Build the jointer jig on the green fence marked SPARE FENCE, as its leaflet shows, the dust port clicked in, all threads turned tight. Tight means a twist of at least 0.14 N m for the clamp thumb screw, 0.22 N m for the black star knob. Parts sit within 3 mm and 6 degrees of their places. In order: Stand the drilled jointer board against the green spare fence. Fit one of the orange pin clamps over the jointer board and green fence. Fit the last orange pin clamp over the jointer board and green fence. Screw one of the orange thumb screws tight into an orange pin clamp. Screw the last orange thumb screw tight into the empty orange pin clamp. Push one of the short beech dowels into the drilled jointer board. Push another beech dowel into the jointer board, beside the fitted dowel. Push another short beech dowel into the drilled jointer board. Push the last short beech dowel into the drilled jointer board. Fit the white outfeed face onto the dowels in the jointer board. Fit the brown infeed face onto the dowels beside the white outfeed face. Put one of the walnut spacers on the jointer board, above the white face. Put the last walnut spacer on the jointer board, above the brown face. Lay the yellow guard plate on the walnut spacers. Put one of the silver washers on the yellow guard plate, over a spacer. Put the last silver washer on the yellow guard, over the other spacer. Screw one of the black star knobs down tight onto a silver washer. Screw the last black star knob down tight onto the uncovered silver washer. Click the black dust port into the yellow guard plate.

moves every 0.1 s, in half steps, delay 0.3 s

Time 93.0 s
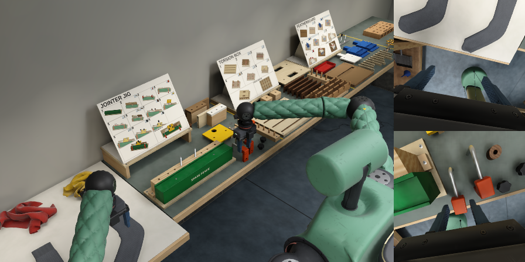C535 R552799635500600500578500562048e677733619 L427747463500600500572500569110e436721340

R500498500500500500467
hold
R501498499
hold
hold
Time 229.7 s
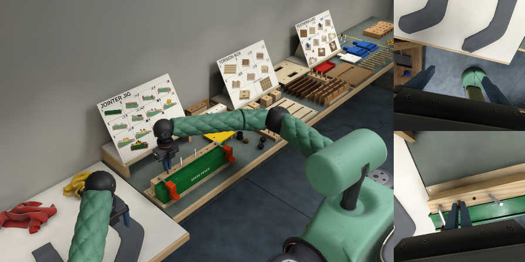C535 R461788589500600500573500569006e586738610 L426748462500600500572500569110e436721340

R506510500
R504506501
hold
R503502500500500500500
hold
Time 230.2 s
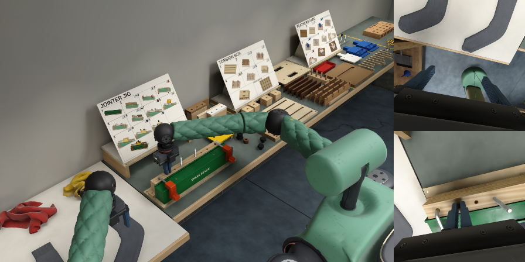C535 R461792589500600500573500569006e586740610 L426748462500600500572500569110e436721340

hold
R503502500500500500513
hold
hold
R504498499
hold
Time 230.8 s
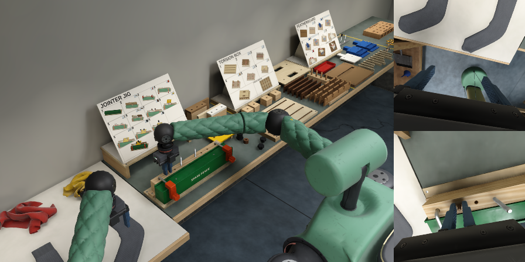C535 R461793589500600500573500569020e586741610 L426748463500600500572500569110e436721340

hold
R503490500
R504480499
R508466500
R516456501500500500504e497482500
R531452506e513476507
R551454509
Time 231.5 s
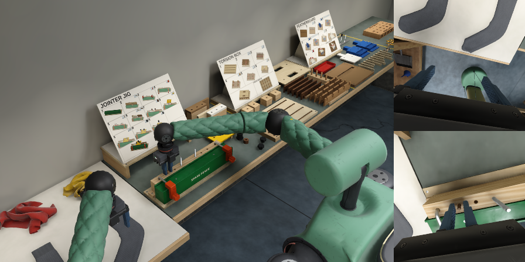C535 R461790589500600500573500569019e587739611 L426748463500600500572500569110e436721340

R574466514
R592478518
R609490527
R616498534e596506526
R612502547e598504521
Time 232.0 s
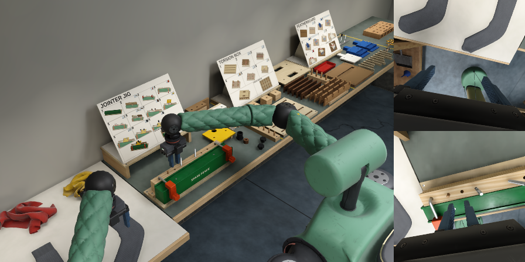C535 R474780591500600501573500569023e602735616 L427747463500600500572500569110e436721340

R605502557e599506517
R599504571e591506511
R593500582e586504507
R590500588e582504503
R588504591e579508500
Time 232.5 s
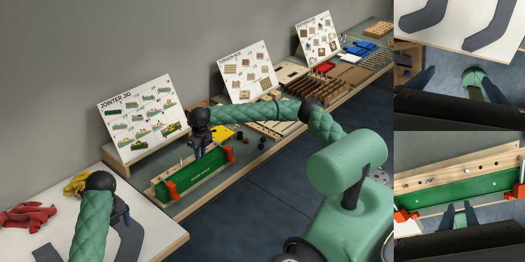C535 R503780603499600501572500569023e631735622 L427748462500600500572500569110e436721340

R588500593e575502499
R586502592500500500500e569504496
R586504595e569504493
R583506589e555498493
R586516592e554504492
